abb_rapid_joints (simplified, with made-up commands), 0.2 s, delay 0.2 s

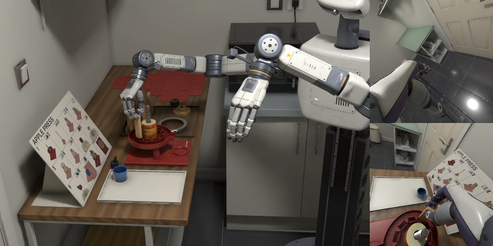R joints -33 68 56 79 94 -74 -18, 394 -666 201, 6 25 -97, 99 -11 3, 6, tips 15 36 124, 23 58 125, 7 56 125, -10 43 56, -22 42 51. L joints 102 1 -69 68 59 -98 61, 621 -71 417, 0 0 -100, -100 0 0, 96, tips 15 12 123, 21 -106 124, 4 -106 125, -13 -107 122, -28 -104 102. Torso joints 720. Base. Camera 1675 530 1059, -71 -54 -46, -59 81 -4
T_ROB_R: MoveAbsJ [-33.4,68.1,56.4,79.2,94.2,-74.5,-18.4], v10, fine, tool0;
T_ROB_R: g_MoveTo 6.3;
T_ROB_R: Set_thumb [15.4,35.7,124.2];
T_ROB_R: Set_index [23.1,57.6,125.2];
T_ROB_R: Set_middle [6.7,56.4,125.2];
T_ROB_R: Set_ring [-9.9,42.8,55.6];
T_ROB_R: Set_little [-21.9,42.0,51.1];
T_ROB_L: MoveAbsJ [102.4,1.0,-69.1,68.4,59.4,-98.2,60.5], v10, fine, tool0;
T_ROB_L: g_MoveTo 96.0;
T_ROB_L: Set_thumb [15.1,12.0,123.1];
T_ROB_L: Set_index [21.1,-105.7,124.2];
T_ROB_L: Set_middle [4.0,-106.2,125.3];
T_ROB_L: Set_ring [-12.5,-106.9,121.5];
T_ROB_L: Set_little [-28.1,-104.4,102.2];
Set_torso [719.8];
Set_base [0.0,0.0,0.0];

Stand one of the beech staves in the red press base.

T_ROB_R: MoveAbsJ [-32.6,68.3,55.1,77.8,96.2,-75.5,-22.6], v30, fine, tool0;
T_ROB_R: g_MoveTo 0.0;
T_ROB_R: Set_thumb [18.3,60.6,114.2];
T_ROB_R: Set_index [21.6,44.7,120.3];
T_ROB_R: Set_middle [5.4,44.7,119.5];
T_ROB_R: Set_ring [-10.2,42.2,56.1];
T_ROB_R: Set_little [-21.5,42.0,51.2];
T_ROB_L: MoveAbsJ [102.4,1.0,-69.1,68.4,59.4,-98.2,60.6], v10, fine, tool0;
